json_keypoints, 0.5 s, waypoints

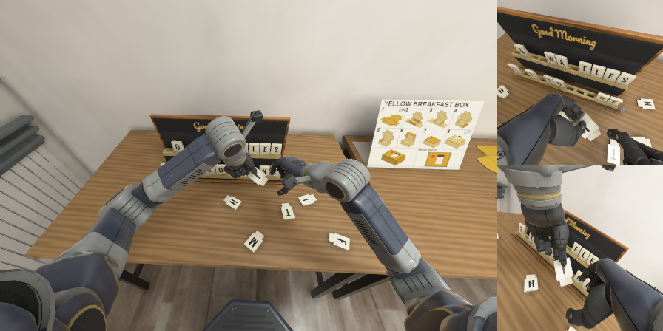R 473 -71 972, 12 30 -95, 93 30 22, 38, tips 15 10 124, 16 83 125, 6 43 74, -10 41 65, -21 39 59. L 498 2 980, -1 -58 -81, -70 -58 42, 4, tips 18 -50 120, 22 -69 126, 4 -69 126, -10 -40 67, -21 -39 59. Base. Camera 114 3 1420, 69 3 -72, 4 -100 0
{"right": {"points": [458.1, -106.3, 1086.0, 446.2, -79.4, 966.2, 499.6, -62.1, 978.6], "thumb": [15.5, 10.3, 124.2], "index": [15.6, 82.5, 125.4], "middle": [6.2, 43.2, 73.7], "ring": [-10.0, 41.0, 64.9], "little": [-21.2, 39.1, 59.2]}, "left": {"points": [499.0, 71.5, 1077.6, 489.8, -5.0, 984.9, 506.4, 8.8, 974.9], "thumb": [18.4, -50.1, 119.9], "index": [22.1, -68.9, 125.8], "middle": [4.3, -68.9, 125.5], "ring": [-9.8, -40.3, 66.5], "little": [-20.9, -39.0, 59.4]}, "base": [0.0, 0.0, 0.000]}

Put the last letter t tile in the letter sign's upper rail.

{"right": {"points": [483.5, -123.6, 1043.7, 454.5, -122.6, 923.8, 485.7, -75.2, 930.3], "thumb": [15.6, 10.6, 124.2], "index": [14.6, 83.5, 125.5], "ring": [-10.0, 41.0, 64.7], "little": [-20.9, 39.1, 59.2]}, "left": {"points": [508.5, 24.2, 1087.7, 520.0, -0.3, 970.3, 538.9, 5.6, 972.6], "thumb": [19.1, -67.7, 109.4], "index": [21.4, -55.6, 122.5], "middle": [5.0, -62.0, 123.0], "ring": [-9.7, -39.6, 65.6], "little": [-20.6, -39.0, 59.2]}, "base": [0.0, -0.1, 0.000]}
